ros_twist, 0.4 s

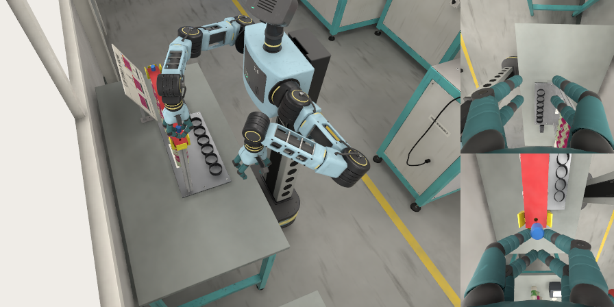R 455 128 1197, -1 0 -100, -100 0 1, 14, tips 19 -15 131, 19 15 131, -19 7 128, -19 -6 128. L 272 349 1172, 0 -2 -100, 100 1 0, 44, tips 18 30 131, 19 -30 131, -19 -30 131, -19 31 131. Base. Camera 550 875 2079, -21 -55 -81, -93 36 0

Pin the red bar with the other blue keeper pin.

right_twist: {linear: {x: -0.002, y: -0.002, z: -0.003}, angular: {x: 0.00, y: 0.00, z: 0.00}}
right_gripper: {position: 0.000}
right_thumb: {thumb_x: 0.000, thumb_y: 0.000, thumb_z: 0.000}
right_index: {index_x: 0.000, index_y: 0.000, index_z: 0.000}
right_middle: {middle_x: 0.000, middle_y: 0.000, middle_z: 0.000}
right_ring: {ring_x: 0.000, ring_y: 0.000, ring_z: 0.000}
left_twist: {linear: {x: 0.000, y: -0.001, z: 0.000}, angular: {x: 0.00, y: 0.00, z: 0.00}}
left_gripper: {position: 0.045}
left_thumb: {thumb_x: 0.000, thumb_y: 0.000, thumb_z: 0.000}
left_index: {index_x: 0.000, index_y: 0.000, index_z: 0.000}
left_middle: {middle_x: 0.000, middle_y: 0.000, middle_z: 0.000}
left_ring: {ring_x: 0.000, ring_y: 0.000, ring_z: 0.000}
cmd_vel: {linear: {x: 0.000, y: 0.000}, angular: {z: 0.000}}
